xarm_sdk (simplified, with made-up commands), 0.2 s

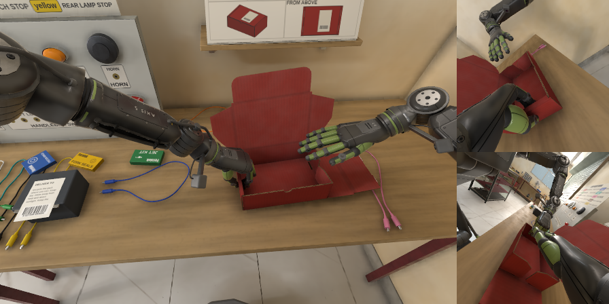R 424 -325 112, -1 27 -96, 3 96 27, 28, tips 55 104 74, 26 140 101, 5 154 101, -18 145 98, -40 123 85. L 431 -77 47, 1 -10 -99, -5 99 -10, 3, tips 13 -40 123, 23 -57 125, 6 -58 124, -10 -43 55, -22 -41 51. Base. Camera 99 -11 546, 67 -7 -74, -11 -99 0
right.set_servo_cartesian([424.5, -325.4, 112.2, 164.6, -0.8, 178.6])
right.set_gripper_position(249)
right.move_thumb(55.2, 103.7, 74.4)
right.move_index(26.4, 140.1, 101.1)
right.move_middle(4.8, 153.5, 101.4)
right.move_ring(-17.6, 145.0, 97.6)
right.move_little(-40.3, 122.5, 85.4)
left.set_servo_cartesian([430.5, -77.5, 46.9, -174.0, 0.0, -176.9])
left.set_gripper_position(27)
left.move_thumb(12.8, -39.8, 123.5)
left.move_index(23.1, -57.4, 125.3)
left.move_middle(6.3, -58.4, 124.2)
left.move_ring(-9.9, -43.5, 55.1)
left.move_little(-22.5, -41.5, 50.5)
base.move(0.0, 0.0, 0.0)

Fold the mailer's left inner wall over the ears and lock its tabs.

right.set_servo_cartesian([425.7, -325.4, 111.6, 164.6, -0.9, 178.6])
right.set_gripper_position(254)
right.move_thumb(55.5, 103.7, 74.1)
right.move_index(27.1, 143.8, 96.5)
right.move_middle(4.9, 153.5, 101.4)
right.move_ring(-17.6, 144.4, 98.1)
right.move_little(-40.2, 122.6, 85.4)
left.set_servo_cartesian([425.8, -73.6, 35.9, -169.7, -1.8, -177.5])
left.set_gripper_position(5)
left.move_thumb(16.8, -58.8, 116.5)
left.move_index(22.1, -47.4, 121.3)
left.move_middle(5.3, -49.4, 121.2)
left.move_ring(-10.0, -42.6, 56.1)
left.move_little(-22.1, -41.5, 50.6)
base.move(0.0, 0.1, 0.0)
